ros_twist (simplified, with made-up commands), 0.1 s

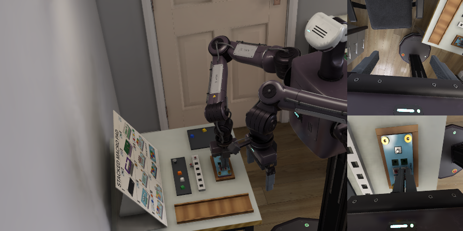R 335 -237 41, 0 0 -100, -98 21 0, 3. L 401 193 443, 0 0 -100, 0 -100 0, 110. Base. Camera 877 1077 1532, -20 -74 -65, -94 33 -9

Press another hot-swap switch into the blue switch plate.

right_twist: {linear: {x: 0.000, y: 0.000, z: 0.000}, angular: {x: 0.00, y: 0.00, z: 0.00}}
right_gripper: {position: 0.000}
left_twist: {linear: {x: 0.000, y: 0.000, z: 0.000}, angular: {x: 0.00, y: 0.00, z: 0.00}}
left_gripper: {position: 0.110}
cmd_vel: {linear: {x: 0.000, y: 0.000}, angular: {z: 0.00}}
